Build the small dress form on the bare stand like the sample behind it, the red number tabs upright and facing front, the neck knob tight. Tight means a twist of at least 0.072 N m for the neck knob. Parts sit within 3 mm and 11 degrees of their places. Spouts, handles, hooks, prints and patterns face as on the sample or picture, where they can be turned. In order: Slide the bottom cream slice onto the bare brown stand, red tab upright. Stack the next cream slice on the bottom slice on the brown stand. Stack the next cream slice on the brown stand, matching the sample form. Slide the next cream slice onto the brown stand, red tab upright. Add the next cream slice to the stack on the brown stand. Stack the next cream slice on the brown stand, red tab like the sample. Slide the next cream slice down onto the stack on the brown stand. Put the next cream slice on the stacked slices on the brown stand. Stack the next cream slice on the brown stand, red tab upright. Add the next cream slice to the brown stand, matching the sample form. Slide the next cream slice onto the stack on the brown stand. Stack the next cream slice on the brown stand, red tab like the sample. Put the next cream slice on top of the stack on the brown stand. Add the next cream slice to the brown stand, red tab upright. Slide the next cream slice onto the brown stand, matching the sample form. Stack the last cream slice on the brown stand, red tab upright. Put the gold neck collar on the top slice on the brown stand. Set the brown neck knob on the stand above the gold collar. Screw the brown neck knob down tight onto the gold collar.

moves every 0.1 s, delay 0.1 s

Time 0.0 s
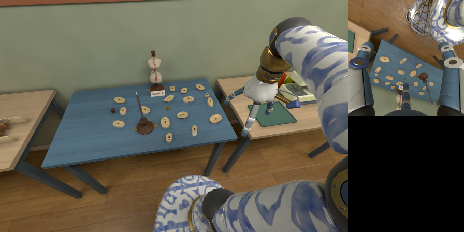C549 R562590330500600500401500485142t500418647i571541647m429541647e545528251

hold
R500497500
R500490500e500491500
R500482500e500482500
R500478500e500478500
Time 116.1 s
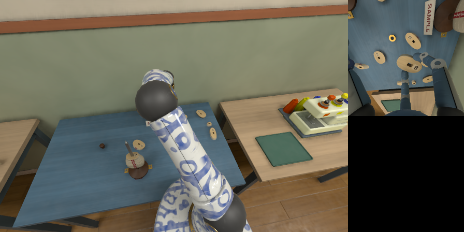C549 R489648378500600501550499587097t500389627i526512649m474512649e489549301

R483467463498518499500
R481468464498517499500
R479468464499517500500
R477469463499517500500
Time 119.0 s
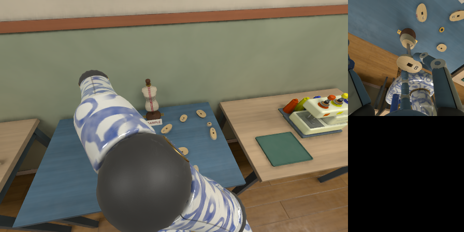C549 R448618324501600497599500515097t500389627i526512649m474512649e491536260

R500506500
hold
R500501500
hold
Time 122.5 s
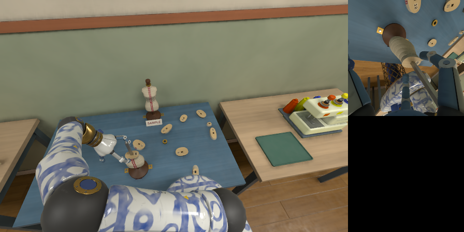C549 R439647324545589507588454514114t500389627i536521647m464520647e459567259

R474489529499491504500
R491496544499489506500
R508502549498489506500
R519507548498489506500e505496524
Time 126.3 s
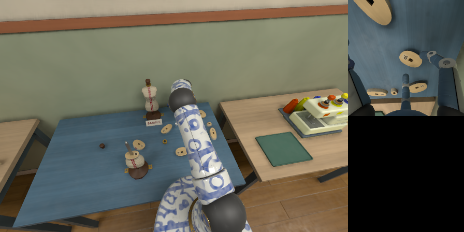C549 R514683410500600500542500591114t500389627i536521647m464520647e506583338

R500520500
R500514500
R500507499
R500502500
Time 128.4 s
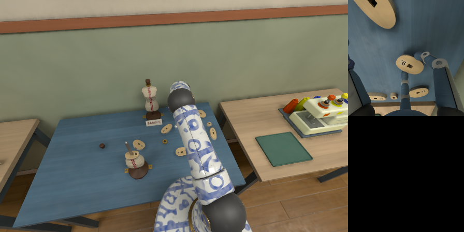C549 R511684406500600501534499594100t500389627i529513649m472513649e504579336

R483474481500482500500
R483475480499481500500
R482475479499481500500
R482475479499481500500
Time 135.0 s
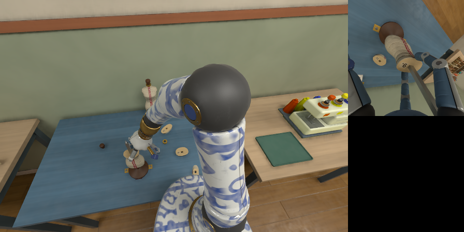C549 R454650325455589492413454482100t500389627i528514649m472513649e513532287

hold
Ri510506500m490506500
Ri512507500m488507500
Ri513507501m487507501
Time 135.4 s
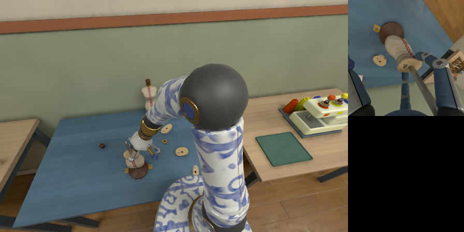C549 R454650325455589492413454482109t500389627i534517649m467517649e513532287

Ri511507499m489507499
Ri504504498m496504498
Ri500502497
Rm501501498
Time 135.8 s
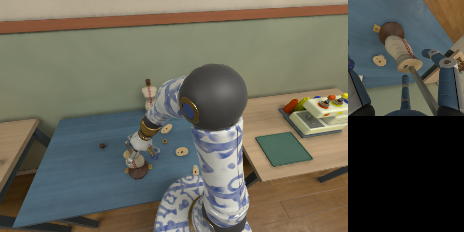C549 R454650325455589492413455482121t500389627i541523647m458523648e513532287

Rm501501499
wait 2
R510491502
R521483504500500499500
R534486508501500497500
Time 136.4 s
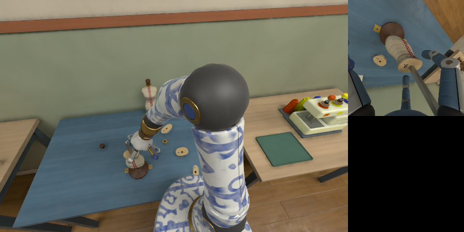C549 R457647325455589492413455482121t500389627i541523647m459523647e516531284

R543496512501500494500
R545509515501500492500
R542521517502500490500
R540529518502499489500
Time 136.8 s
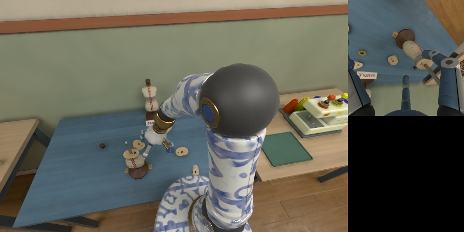C549 R475648331463593494409463482121t500389627i541523647m459523647e519530285

R538532518502499488500
R537534518502500488500
R536534517502500489500
R536534517502500489500e486516528
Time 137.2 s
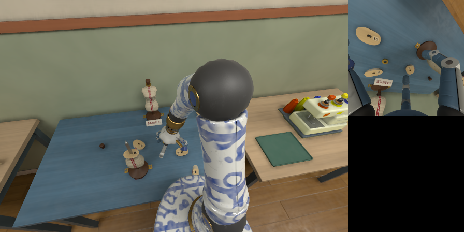C549 R492662339479598496404479480121t500389627i541523647m459523647e515535297

R536534518503500489500e485519529
R537532519503500489500
R537528519503500489500
R529524514502500492500
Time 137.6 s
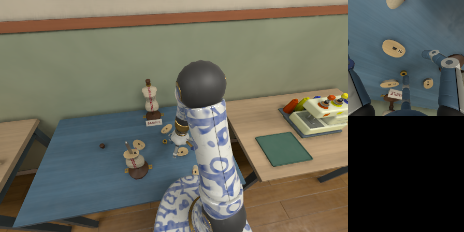C549 R509677347495600499402494479121t500389627i541523647m459523647e511544310

R517519508
R509511504
hold
hold
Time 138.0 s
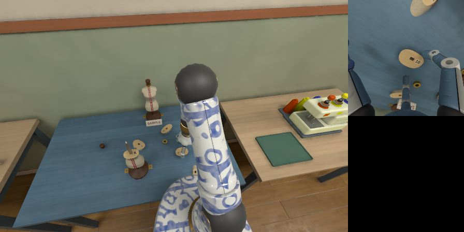C549 R516683350499600500402499479121t500389627i541523647m459523647e511547314

hold
hold
R500511501
R500521502
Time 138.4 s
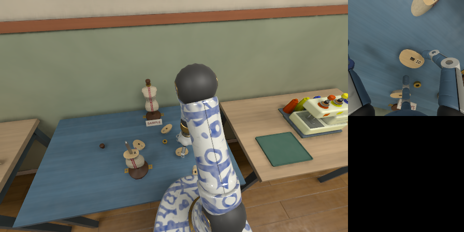C549 R515684350500600500402500479121t500389627i541523647m459523647e511549316

R500521502500501500500
R500514500
R500507499
hold
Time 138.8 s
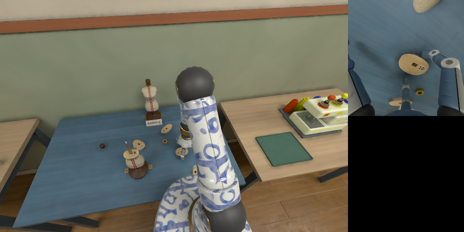C549 R515692350500600500402500480121t500389627i541523647m459523647e512553321

R500500500
hold
Ri492496500m508495500
Ri493496502m508496502
Ri491495501m510494501
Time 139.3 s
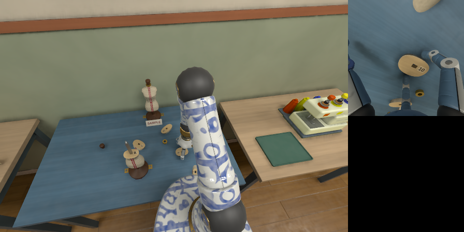C549 R515692350500600500402500480114t500389627i536521647m464521647e512553321

Ri490495500m510494500
Ri489494499m512493499
Ri489494499m513494498
Ri489496499
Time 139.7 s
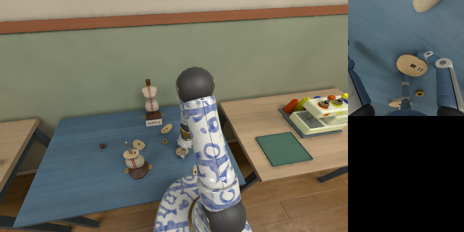C549 R515692350500600500402500480106t500389627i533516648m469516649e512553321

Ri489498499m512497498
Rm511499498
hold
hold
R500491500500502499500
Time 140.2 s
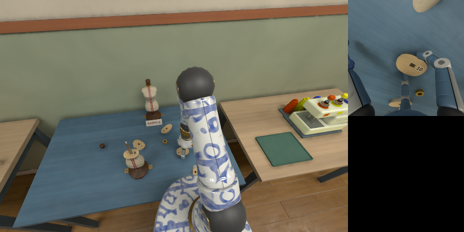C549 R515692350499600500402499480105t500389627i533516649m469514649e512553321

R499482499500506499500
R497478498500511500500
R496479498500516500500e489488481
R495480498500518500500e487489480
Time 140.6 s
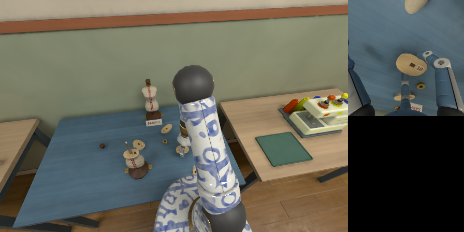C549 R514683350500600500400500496106t500389627i533516649m469515649e508548314

R494480498500518500500
R494481497500518500500
R492481496500518500500
R491482495500518500500
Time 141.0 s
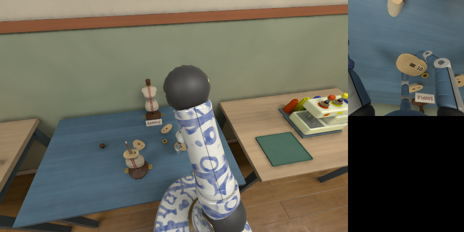C549 R511674348500600500403500524106t500389627i533516649m469515649e504543305

R491482495500518500500
R490483495499518500500
R489483495499519500500
R489483495500519500500
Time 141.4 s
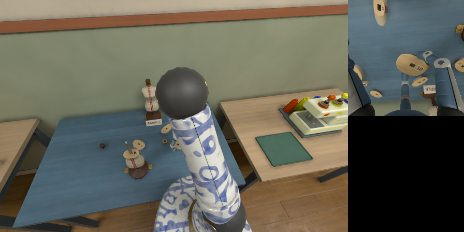C549 R507667346500600500413500550106t500389627i533516649m469515649e502540297

R489484494500518500500
R488485494500518500500e492495482
R487485494500518500500e493496482
R487484494500518500500
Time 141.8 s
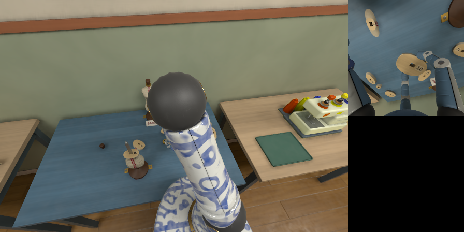C549 R502660344500600500431499572106t500389627i533516649m469515649e499537288

R488485493499518500500
R487486493499518500500
R486485494500518500500
R487485494500518500500
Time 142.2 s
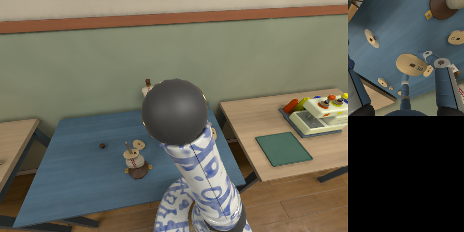C549 R496653341500600500453500588106t500389627i533516649m469515649e499535281

R487486493500519500500
R487486493500518500500
R487486493500518500500
R487486494500518500500e499498486
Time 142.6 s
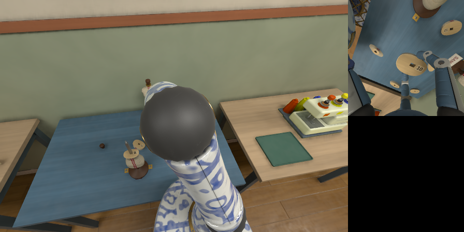C549 R490647338500600500480500598106t500389627i533516649m469515649e500533275

R487485494500518500500e498499486
R486485493500519500500
R487485493500519500500
R488485493500518501500
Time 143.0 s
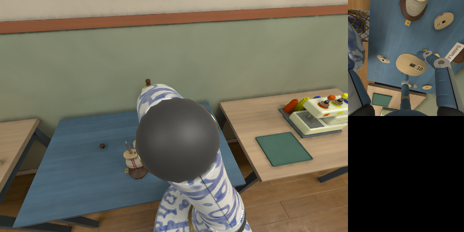C549 R484641335500600500508500600106t500389627i533516649m469515649e500533269

R487485494500518501500
R487485494500518500500
R487485493499518500500e496502487
R488484493500519500500
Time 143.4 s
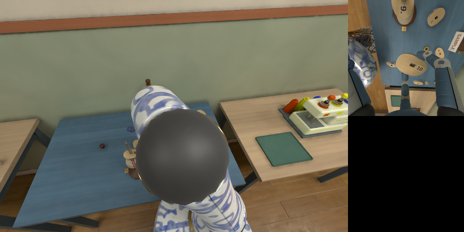C549 R479634332499600500535500594106t500389627i533516649m469515649e500532263

R488485494500519500500
R488485494500518500500
R488485494500518500500
R487484494500518500500
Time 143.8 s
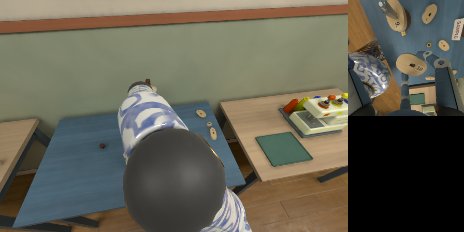C549 R473627329500600501560500580106t500389627i533516649m469515649e498533257

R488485494500518500500
R488485494500518500500
R487485493500518501500
R487485493500518501500
